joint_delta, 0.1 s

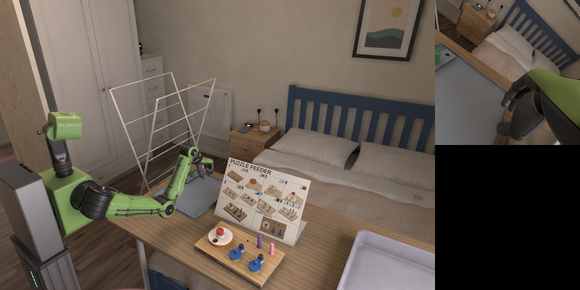R joints 53 5 92 -106 -3, 657 -210 149, 3 -9 -100, 100 -3 3, 26, tips 15 27 124, 23 68 125, 6 68 125, -10 40 66. Torso joints 576. Base. Camera -373 -1116 995, 70 56 -44, 62 -79 -2

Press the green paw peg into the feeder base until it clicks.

R510449442549461501t500500500i500500500m500500500r500500500 B500500500
